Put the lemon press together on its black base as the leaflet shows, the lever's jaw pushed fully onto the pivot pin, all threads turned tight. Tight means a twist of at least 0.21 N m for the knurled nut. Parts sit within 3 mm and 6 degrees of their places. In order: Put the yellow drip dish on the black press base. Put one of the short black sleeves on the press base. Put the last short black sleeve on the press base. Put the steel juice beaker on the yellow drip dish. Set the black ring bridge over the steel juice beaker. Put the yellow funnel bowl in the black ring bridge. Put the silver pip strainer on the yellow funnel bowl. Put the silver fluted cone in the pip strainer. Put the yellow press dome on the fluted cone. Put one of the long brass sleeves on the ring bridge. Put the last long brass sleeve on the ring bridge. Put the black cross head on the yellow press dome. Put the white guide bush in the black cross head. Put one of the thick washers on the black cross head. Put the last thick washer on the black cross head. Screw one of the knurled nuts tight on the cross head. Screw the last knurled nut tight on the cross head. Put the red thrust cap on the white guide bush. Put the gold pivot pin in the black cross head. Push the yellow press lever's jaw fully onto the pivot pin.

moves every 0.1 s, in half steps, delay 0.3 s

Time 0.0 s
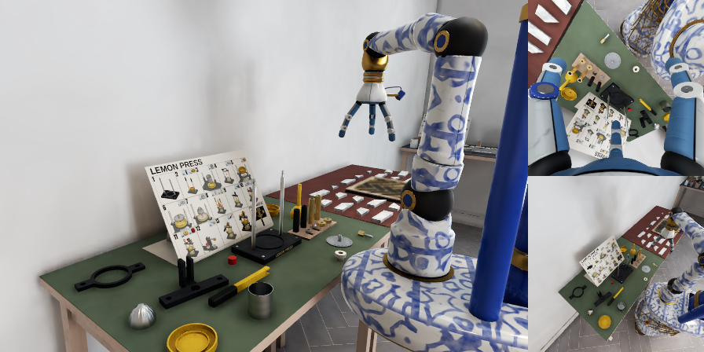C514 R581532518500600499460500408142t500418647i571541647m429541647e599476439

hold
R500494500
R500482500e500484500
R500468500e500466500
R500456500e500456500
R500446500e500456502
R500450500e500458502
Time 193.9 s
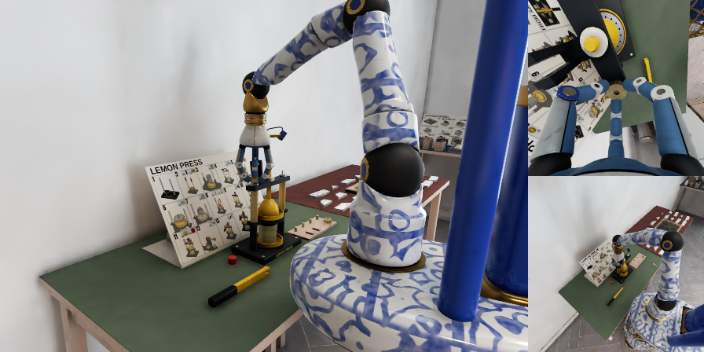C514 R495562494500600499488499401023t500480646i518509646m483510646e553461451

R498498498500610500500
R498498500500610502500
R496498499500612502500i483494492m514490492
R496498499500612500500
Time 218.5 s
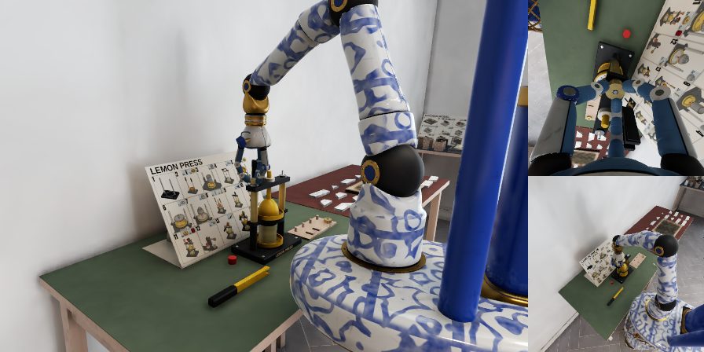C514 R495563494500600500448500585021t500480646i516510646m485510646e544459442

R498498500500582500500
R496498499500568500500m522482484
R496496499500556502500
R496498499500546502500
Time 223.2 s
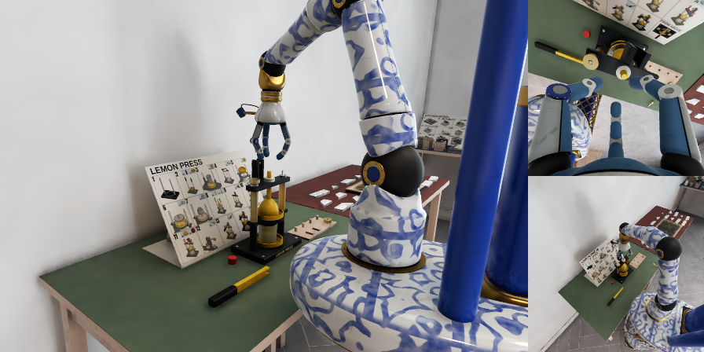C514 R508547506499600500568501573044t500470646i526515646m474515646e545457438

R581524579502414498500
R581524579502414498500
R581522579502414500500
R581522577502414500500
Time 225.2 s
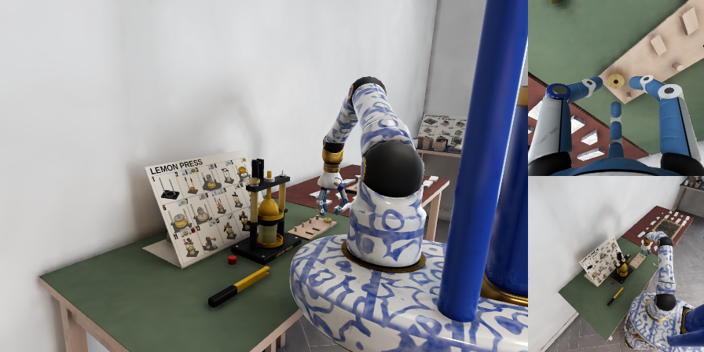C514 R563610559500600500405500530044t500470646i526515646m474515646e569504490

hold
R502512498
R503526496
R502530498
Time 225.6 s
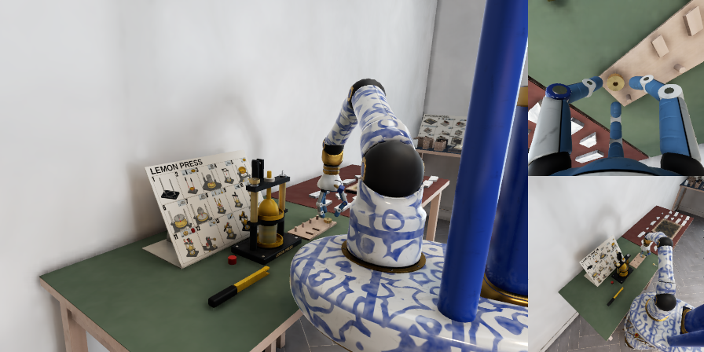C514 R563611559500600500405500530044t500470646i526515646m474515646e569504490

R500524500
R500514500
hold
hold
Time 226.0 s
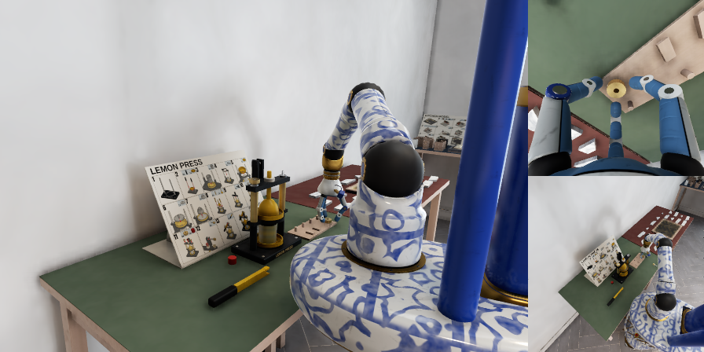C514 R563616558500600500405500530044t500470646i526515646m474515646e569507491

hold
Rt500504500i496497500m503498500
hold
Rt500504500i496497500m503498500
Rt500504500i496498500m503498500
Rt500504500i496498500m503498500
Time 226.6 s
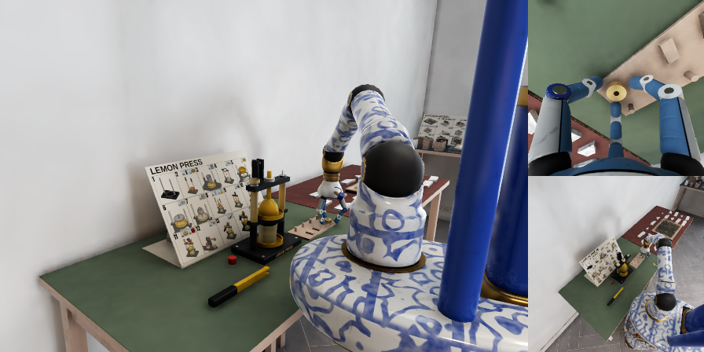C514 R563617558500600500405500530043t500471646i525515646m474515646e569508491

Rt500504500i496498500m503498500
Rt500504500i496498500m503498500
Rt500504500i496498500m503498500
Rt500504500i498499500m501500500
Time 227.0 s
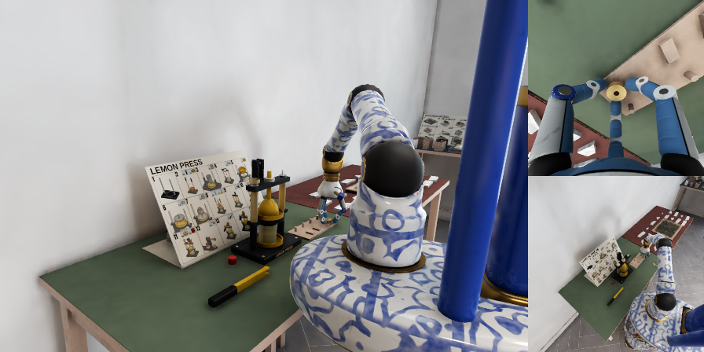C514 R563617558500600500405500530032t500476646i520512647m478512646e569508491

Rt500501499i497498498m503499499
Rt500505498i491495496m508496497
Rt500509496i487492493m513493494
Rt500510496i486492493m513493494
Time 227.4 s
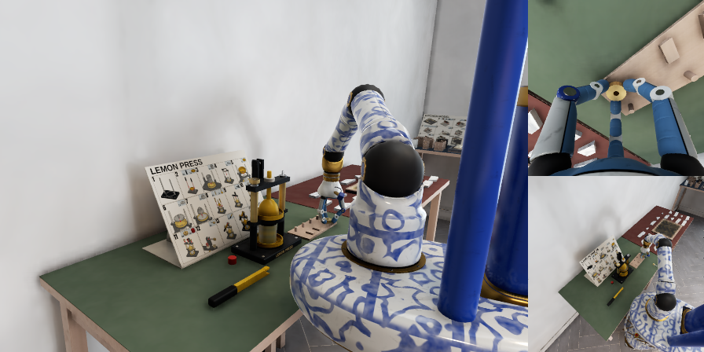C514 R563617558500600500405500530026t500480647i518510647m480511647e569508491

hold
hold
R500486500
R500472500
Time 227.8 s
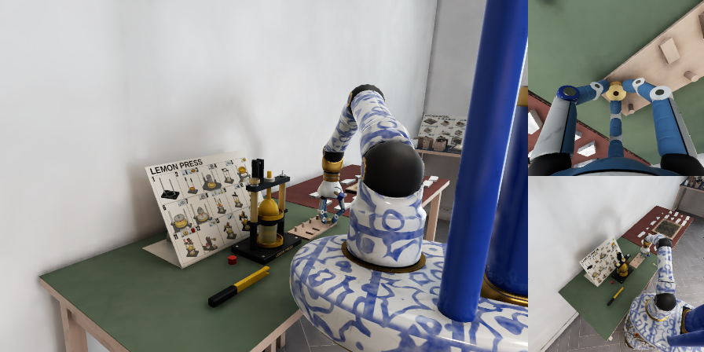C514 R563617558500600500405500530023t500481646i517509646m481510646e569508491

R500470498
R500474498
R500484500
hold
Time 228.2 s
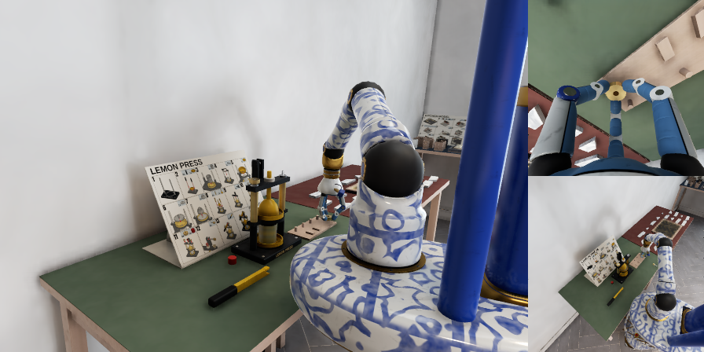C514 R563614558500600500405500530023t500481646i517509646m481510646e569506491

hold
hold
R500480500
R500456500
R500428498
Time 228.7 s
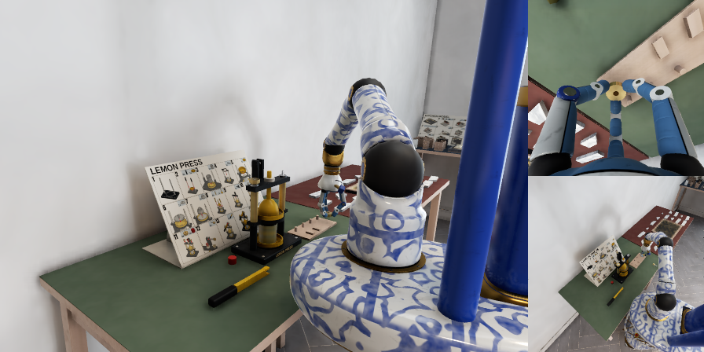C514 R563611558500600500405500530023t500481646i517510646m481510646e569504490

R498408498
R497394495500496500500
R491388493500490500500
R477392480500470500500
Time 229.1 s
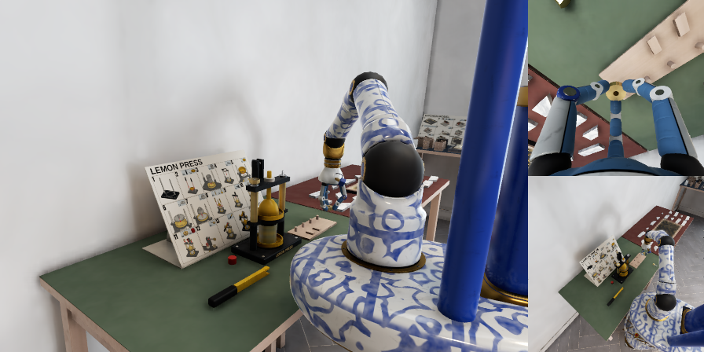C514 R563602558500600500405500530023t500481646i517510646m481510646e569499488

R460406468498448500500
R448432458498430500500
R440456453500420500500
R437468448500418500500
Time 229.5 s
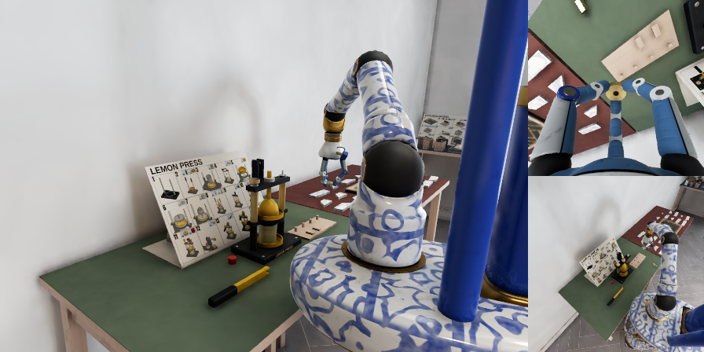C514 R561579556499600501402499519023t500481646i517510646m481510646e568486480

R437472448500418500500
R437472450498418500500
R439472450498418500500
R439474450500418500500e502478474
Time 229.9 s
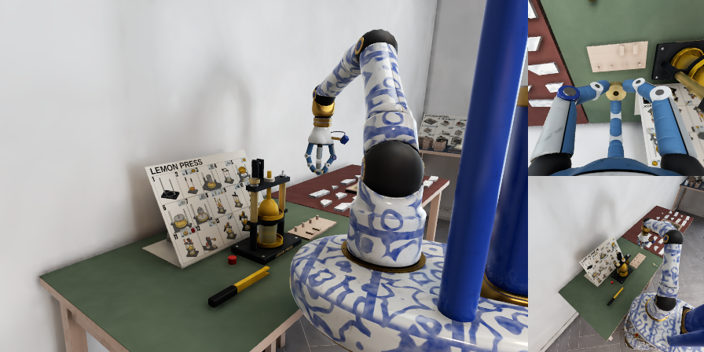C514 R548567546499600501407500463023t500481646i517510646m481510646e567476471

R439474448500418500500
R439472450500418500500
R439474450500418502500
R442476453498424502500
